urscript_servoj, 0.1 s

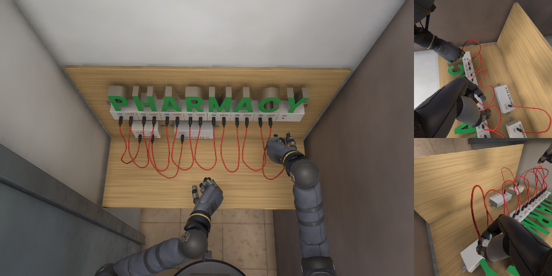R joints 23 14 -9 116 18 -91 -100, 589 -228 321, 79 -41 -45, 9 81 -58, 2, tips 13 34 124, 16 56 126, 6 45 63, -10 43 56, -22 41 51. L joints 16 16 -56 133 -23 -85 -23, 443 43 293, 70 42 -57, -51 86 1, 10, tips 15 -29 125, 16 -65 125, 6 -43 74, -10 -41 66, -21 -39 60. Torso joints 897. Base. Camera 190 21 1287, 39 1 -92, 2 -100 0
servoj([0.4088, 0.2371, -0.1645, 2.0319, 0.3141, -1.5867, -1.7492]) # right
rq_move(251) # right
set_thumb([0.013, 0.034, 0.124]) # right
set_index([0.016, 0.056, 0.126]) # right
set_middle([0.006, 0.045, 0.063]) # right
set_ring([-0.010, 0.043, 0.056]) # right
set_little([-0.022, 0.041, 0.051]) # right
servoj([0.2778, 0.2805, -0.9761, 2.3294, -0.3966, -1.4808, -0.4004]) # left
rq_move(228) # left
set_thumb([0.015, -0.029, 0.125]) # left
set_index([0.016, -0.065, 0.125]) # left
set_middle([0.006, -0.043, 0.074]) # left
set_ring([-0.010, -0.041, 0.066]) # left
set_little([-0.021, -0.039, 0.060]) # left
set_torso([0.897])
set_base([0.000, 0.000, 0.0000])

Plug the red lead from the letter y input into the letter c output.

servoj([0.4325, 0.2521, -0.1161, 1.9226, 0.4742, -1.5266, -1.8395]) # right
rq_move(255) # right
set_thumb([0.015, 0.044, 0.121]) # right
set_index([0.018, 0.046, 0.123]) # right
set_middle([0.006, 0.045, 0.062]) # right
set_little([-0.021, 0.042, 0.052]) # right
servoj([0.2788, 0.2798, -0.9755, 2.3278, -0.3955, -1.4806, -0.4006]) # left
set_thumb([0.015, -0.029, 0.124]) # left
set_index([0.015, -0.065, 0.125]) # left
set_base([0.000, 0.000, 0.0004])
